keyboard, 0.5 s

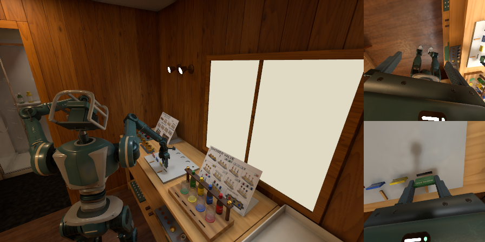R -142 809 1166, 3 100 2, 53 0 -85, 49. L -695 458 1140, 0 100 0, 99 0 16, 110. Base. Camera 893, 0 34 94, 100 0 0

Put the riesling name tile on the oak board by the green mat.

R> d1 r1 s15 x9
